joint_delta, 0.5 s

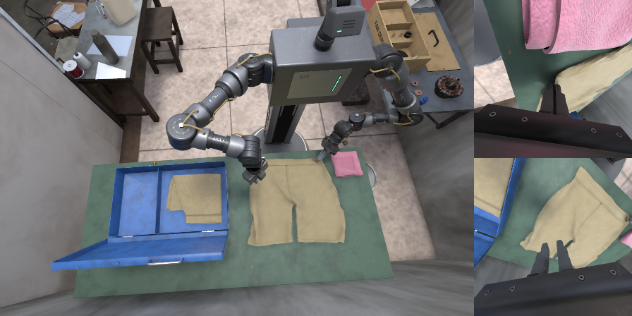R joints 102 47 -106 130 -70 -6 129, 442 -253 285, 14 14 -98, -69 73 0, 16. L joints 21 45 -104 123 34 -47 -27, 278 133 31, 47 -44 -77, 85 -1 52, 2. Torso joints 855. Base. Camera 710 -332 1333, -34 -1 -94, 6 100 -3

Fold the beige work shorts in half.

R499500503501497501501500 L502509506541512472476498 T478
